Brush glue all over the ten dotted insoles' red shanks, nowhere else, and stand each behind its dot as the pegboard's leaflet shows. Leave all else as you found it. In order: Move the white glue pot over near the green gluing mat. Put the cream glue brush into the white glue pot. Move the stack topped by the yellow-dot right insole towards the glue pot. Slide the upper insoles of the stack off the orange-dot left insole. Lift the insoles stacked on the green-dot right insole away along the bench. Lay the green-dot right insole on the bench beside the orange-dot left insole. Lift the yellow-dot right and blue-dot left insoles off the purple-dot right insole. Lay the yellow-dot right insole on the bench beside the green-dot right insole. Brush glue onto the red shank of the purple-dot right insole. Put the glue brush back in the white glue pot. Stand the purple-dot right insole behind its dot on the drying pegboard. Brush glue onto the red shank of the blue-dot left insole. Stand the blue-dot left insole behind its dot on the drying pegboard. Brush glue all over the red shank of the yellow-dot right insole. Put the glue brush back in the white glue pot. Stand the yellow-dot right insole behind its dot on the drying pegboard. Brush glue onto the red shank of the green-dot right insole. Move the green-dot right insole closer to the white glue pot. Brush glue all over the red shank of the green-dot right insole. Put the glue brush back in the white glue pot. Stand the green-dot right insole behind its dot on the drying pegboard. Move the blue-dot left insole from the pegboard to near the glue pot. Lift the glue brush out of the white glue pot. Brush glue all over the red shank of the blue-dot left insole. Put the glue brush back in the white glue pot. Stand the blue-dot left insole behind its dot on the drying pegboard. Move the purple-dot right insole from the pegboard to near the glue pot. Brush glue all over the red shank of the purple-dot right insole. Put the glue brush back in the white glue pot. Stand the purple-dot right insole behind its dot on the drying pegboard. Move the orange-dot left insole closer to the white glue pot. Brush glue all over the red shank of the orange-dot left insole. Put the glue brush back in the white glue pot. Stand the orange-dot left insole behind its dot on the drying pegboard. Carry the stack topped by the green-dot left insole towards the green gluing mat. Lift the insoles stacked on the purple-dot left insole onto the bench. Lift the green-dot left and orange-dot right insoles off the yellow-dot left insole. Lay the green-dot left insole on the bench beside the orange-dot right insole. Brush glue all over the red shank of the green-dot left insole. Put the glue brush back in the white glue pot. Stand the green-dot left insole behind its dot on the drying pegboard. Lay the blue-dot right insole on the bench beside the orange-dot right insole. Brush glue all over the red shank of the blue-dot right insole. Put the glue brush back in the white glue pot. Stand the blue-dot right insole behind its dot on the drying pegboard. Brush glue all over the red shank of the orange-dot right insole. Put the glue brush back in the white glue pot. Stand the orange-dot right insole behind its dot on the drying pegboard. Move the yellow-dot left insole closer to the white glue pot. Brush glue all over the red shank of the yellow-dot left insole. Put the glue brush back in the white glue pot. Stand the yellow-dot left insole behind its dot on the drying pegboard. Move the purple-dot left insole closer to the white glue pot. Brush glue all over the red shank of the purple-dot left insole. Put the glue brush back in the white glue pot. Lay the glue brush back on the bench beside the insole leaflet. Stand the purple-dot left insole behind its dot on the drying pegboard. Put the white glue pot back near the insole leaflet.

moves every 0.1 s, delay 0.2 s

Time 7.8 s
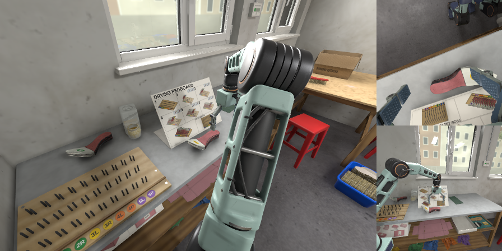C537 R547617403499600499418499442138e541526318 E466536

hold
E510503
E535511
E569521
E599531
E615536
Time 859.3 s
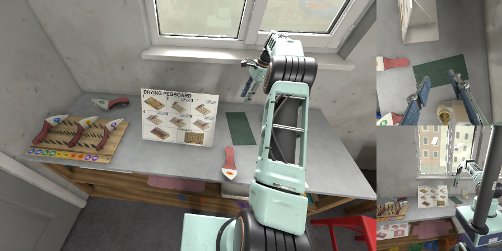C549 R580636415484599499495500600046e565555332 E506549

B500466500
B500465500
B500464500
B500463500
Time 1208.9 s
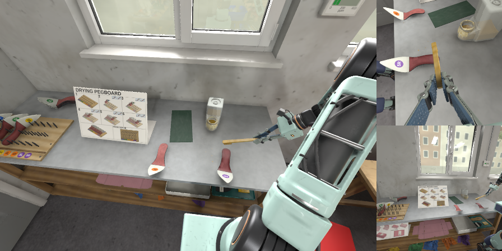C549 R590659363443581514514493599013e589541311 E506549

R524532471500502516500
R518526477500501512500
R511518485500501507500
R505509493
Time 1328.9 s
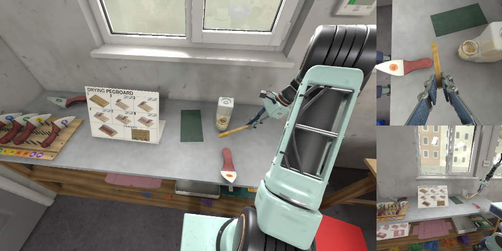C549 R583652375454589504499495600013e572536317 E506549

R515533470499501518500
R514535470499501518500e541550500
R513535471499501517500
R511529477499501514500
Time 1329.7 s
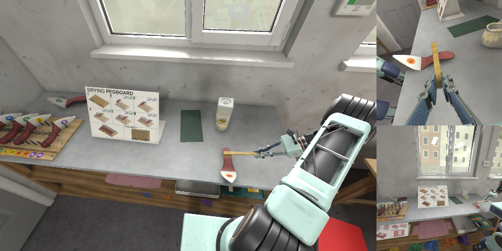C549 R594678353417555504504500600013e605573316 E506549

hold
R500501499
R499503494502500500500
R499505487505500500500
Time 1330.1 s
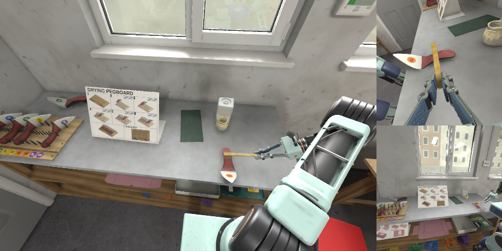C549 R594679352417556504505500600013e605573316 E506549

R498507478508500499500
R498510471510500498500
R498509475509500498500
R498507483506500499500
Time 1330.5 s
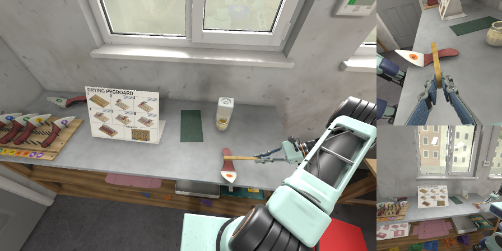C549 R594681346417556508505493600013e608571313 E506549

R499509492503499500500
R499511498
R490508501
R482504501
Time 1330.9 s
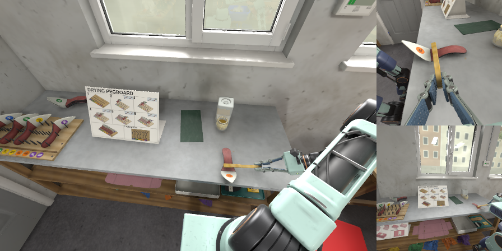C549 R593685338418556514505482598013e611570308 E506549

R487502501500500499500
R499502500500500499500
R511501499
R519500498500501499500
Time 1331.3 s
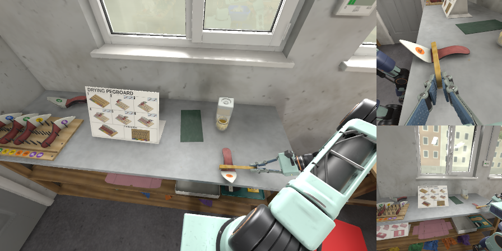C549 R588688339418556514504482598013e610570309 E506549

R522500498
R520500498
R504498500
R485497502
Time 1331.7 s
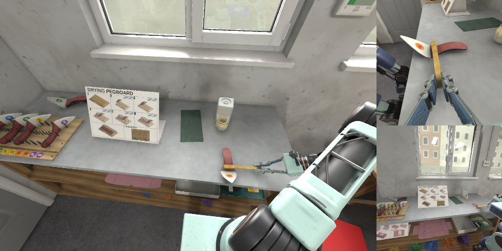C549 R594688338419557514505482598013e612572308 E506549

R476498502
R477500502
R487502501
R499502500500500499500
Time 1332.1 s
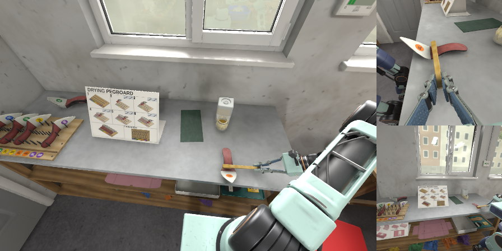C549 R592687338419557515505482598013e611570308 E506549

R511501499
R519500499
R522500498
R520500498499500499500
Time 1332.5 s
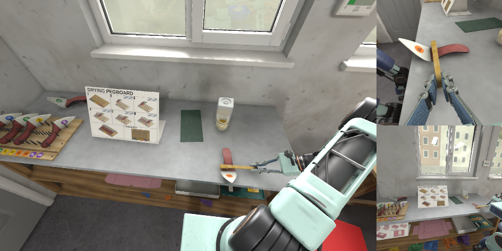C549 R590688338420558514505482598013e611569309 E506549

R504499499
R485497501
R476498503
R477500502
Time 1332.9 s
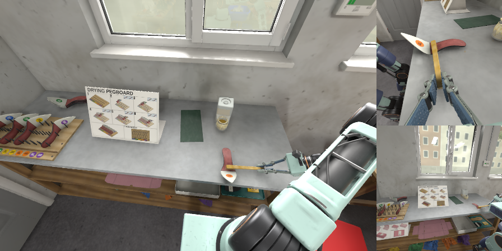C549 R597688338420558514505483598013e612571308 E506549

R487502501
R499502500500500500500
R511501499
R519500498500500499500
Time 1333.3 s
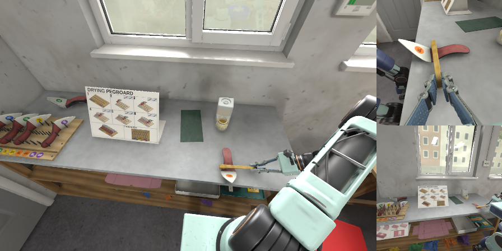C549 R588688339420559514505483598013e609567309 E506549

R522500498
R520500498
R504499500e498500502
R485497501
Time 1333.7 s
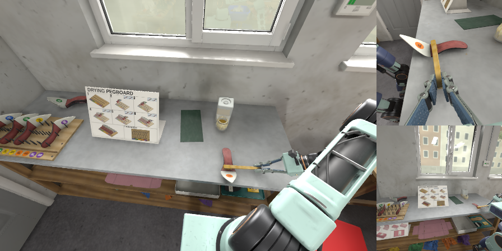C549 R595688338421559514504483598013e611570308 E506549

R475498502
R477500502
R488502501500500500500
R499502500500500499500
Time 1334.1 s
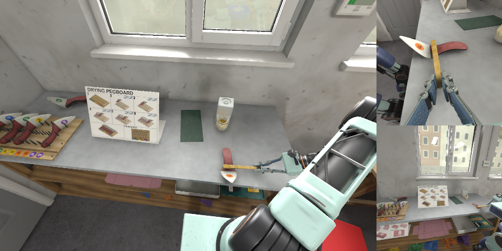C549 R592687338421560514505483598013e610567309 E506549

R511501499
R519500498500500499500
R522500498
R520500498
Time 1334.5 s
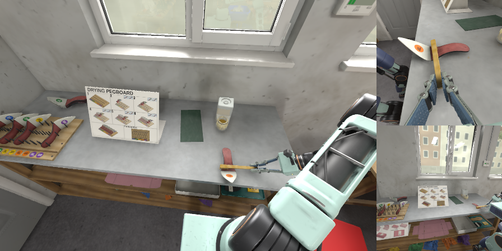C549 R590688338422560514504483598013e609567310 E506549

R503498500
R485497501
R476498502
R477500502
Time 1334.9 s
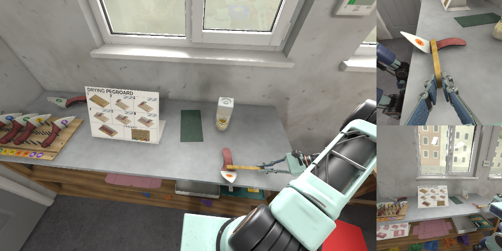C549 R597687338422561514504483598013e610569308 E506549

R487502502500500500500
R499502500500500499500
R511501499
R519501498
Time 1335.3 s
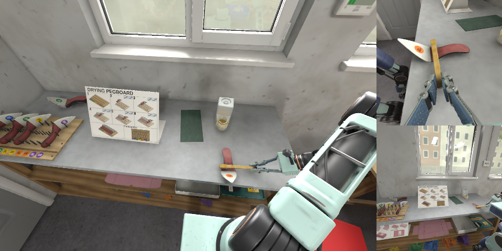C549 R588687338422561514504483598013e608565310 E506549

R523501498500501499500
R520500498
R503498500
R485496501
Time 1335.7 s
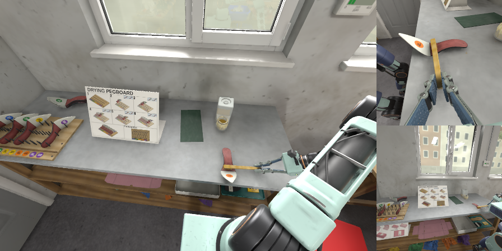C549 R595688338423562515505482598013e610568309 E506549

R476498502
R477500502
R487502501
R499502500
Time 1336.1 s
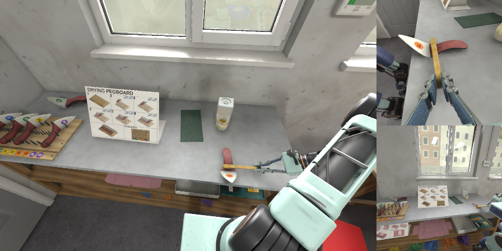C549 R592687338423563515505482598013e609565309 E506549

R511502499500500499500
R519501498
R523500498
R520499499
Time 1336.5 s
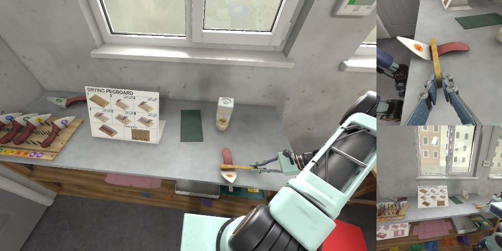C549 R590688338424563515505482598013e608565309 E506549

R503498500
R485497501
R476498502
R477500502
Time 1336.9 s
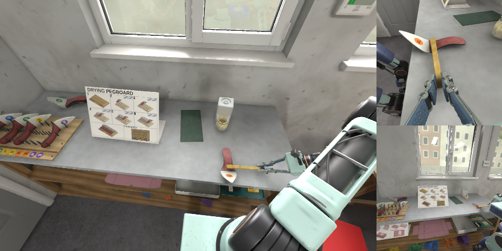C549 R597687338424563515505482598013e610567308 E506549

R487502501500500500500
R500502500500500499500
R511501499
R518500498
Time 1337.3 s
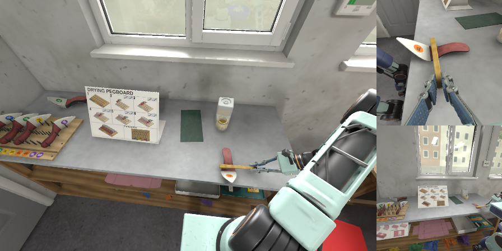C549 R588687338424563515505482598013e607563309 E506549

R521500498
R519500499500500499500
R511500499
hold
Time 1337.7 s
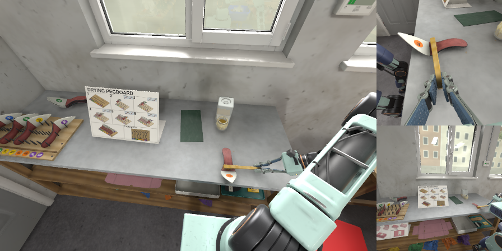C549 R595687338425564515504482598013e609565308 E506549

hold
hold
R510500501500500501500
R517500501500500502500
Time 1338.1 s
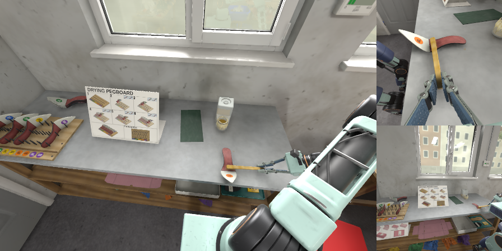C549 R598687338425565515504482598013e610566308 E506549

R505501500
R488502501
R488502501
R499502500500500499500
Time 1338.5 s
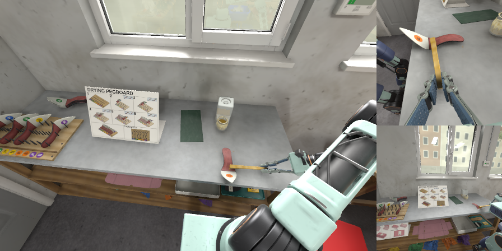C549 R601688338424563515504483598013e611569307 E506549

R510501499
R517500499
R520500499
R518500498500500499500
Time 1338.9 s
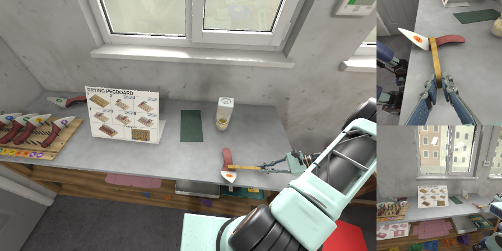C549 R600688338425564515504482598013e611568308 E506549

R503498499
R487497501e493491505
R478498502e491489507
R478500502e492491506
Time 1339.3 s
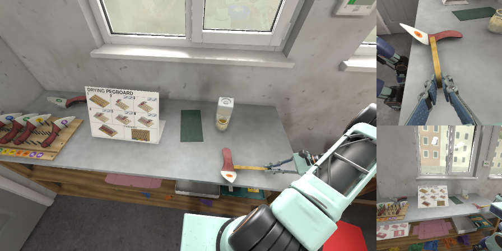C549 R606688338425564515504482598013e613570306 E506549

R488502501
R499503500500500500500
R510501499
R518500498500500499500
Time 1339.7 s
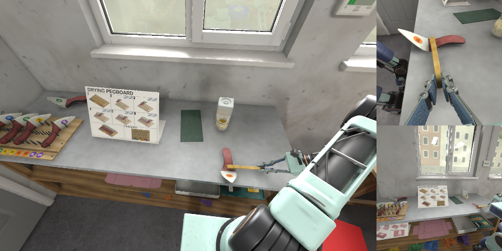C549 R598688338425565515504482598013e610567309 E506549

R521500498
R518500499500501499500
R503498500
R486497501500500500500
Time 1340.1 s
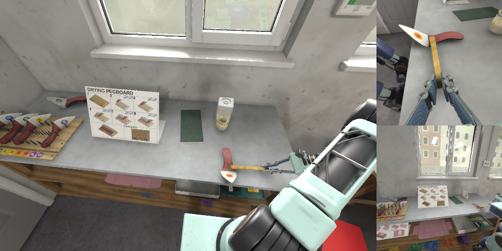C549 R605688338426565515504482598013e611569308 E506549

R478498502
R479500502
R488502501500500500500
R499502500
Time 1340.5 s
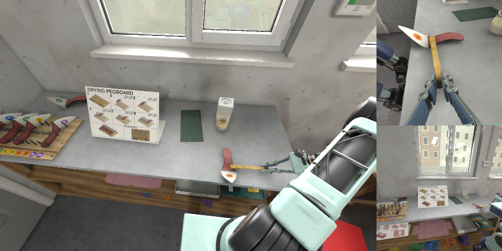C549 R601687338426566515505482598013e610567308 E506549

R511501499500500499500
R518500499
R520500498
R518500498
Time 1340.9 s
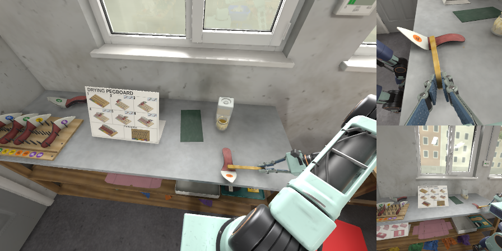C549 R600688338427566515504482598013e610566308 E506549

R503498500
R486497502
R478498502500500499500
R479500501
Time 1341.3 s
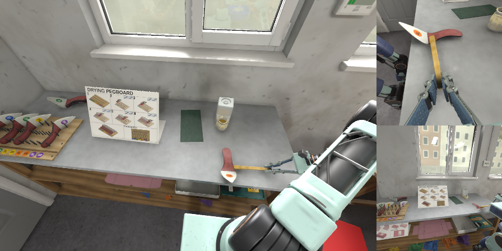C549 R606688338427566515505482598013e611569307 E506549

R489502501
R499503500500500500500
R510502499
R517500498500500499500
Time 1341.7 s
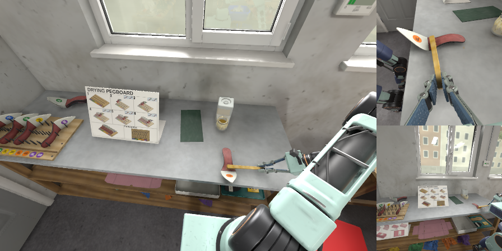C549 R598688338427567515504482598013e609564308 E506549

R520500498
R518500499500501499500
R504498500
R487496501
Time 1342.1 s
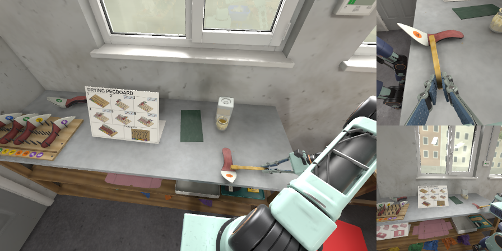C549 R604688338428568515504482598013e611567307 E506549

R478498502
R479500502
R488502501
R499502500
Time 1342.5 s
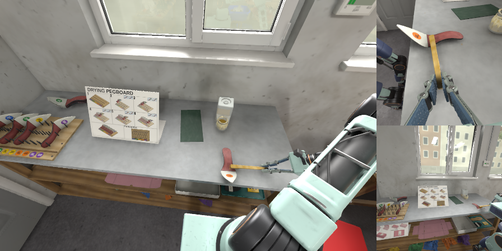C549 R601687338429568516505482598013e610564308 E506549

R510501499500500500500
R518501499500500499500
R521500498
R518500498500500499500
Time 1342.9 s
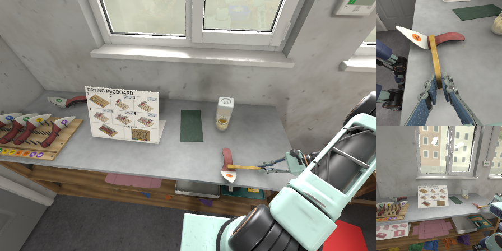C549 R600688338429568516505482598013e609564308 E506549

R503498500
R486496501
R478498502
R479501502
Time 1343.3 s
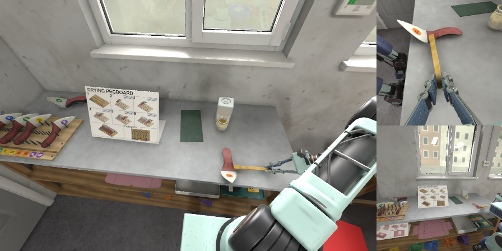C549 R606688338429569516505482598013e611566307 E506549

R488502501
R499502500
R510501499500500500500
R517501498
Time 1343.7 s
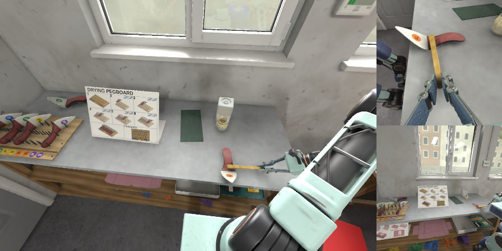C549 R598687338430569516504482598013e608562308 E506549

R520501497500500499500
R518500499
R506493511504501499500
R494487522508501499500e495489500
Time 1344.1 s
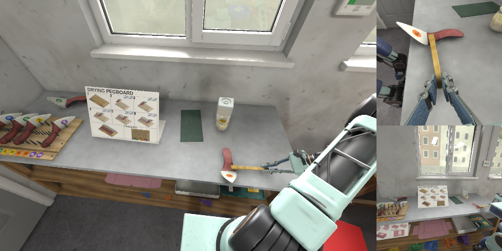C549 R604688338430570516504482598013e610565307 E506549

R493489517506500499500
hold
R500500500
hold
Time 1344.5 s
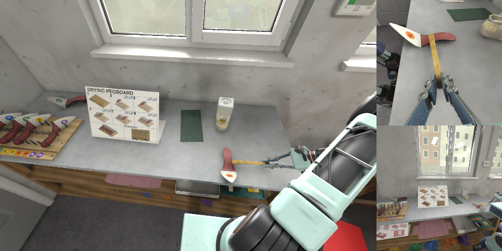C549 R605684344431569521504475597013e609562307 E506549

R499500503499500500500
R495499515490500501500
R489499526483500502500
R482501521487499501500
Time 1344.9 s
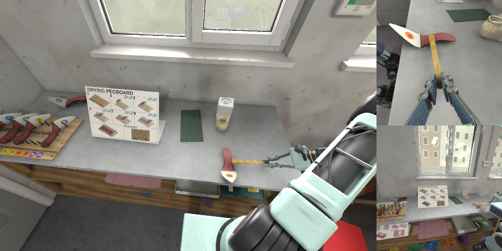C549 R604684344431569521505475597013e609562307 E506549

R478502508
R487501501500501499500
R499501500
R511501499
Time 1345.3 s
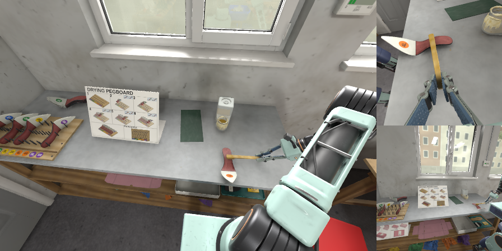C549 R597684351430571508504492600013e602565316 E506549

R520501498
R524500498500500499500
R522500499
R504498500
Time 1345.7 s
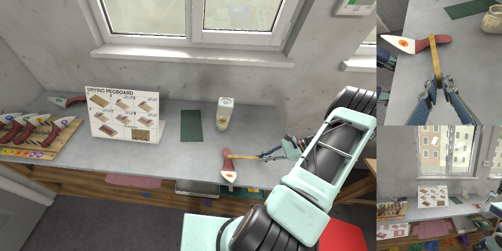C549 R601685351430571509504492600013e603566316 E506549

R484497501
R474498502
R475500502
R486502501
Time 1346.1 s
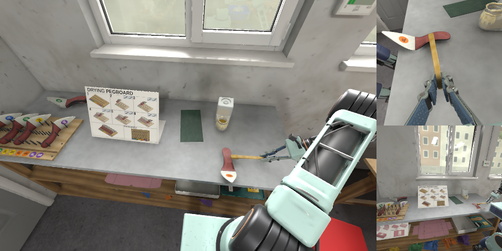C549 R603684351431572509505492600013e603566315 E506549

R498502500500500500500
R511501499500500499500
R521500498
R525500498
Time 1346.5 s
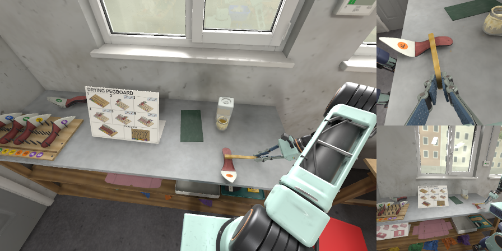C549 R597685352431572509504492600013e601563316 E506549

R522500498
R504498500
R484497501
R473498502500500499500
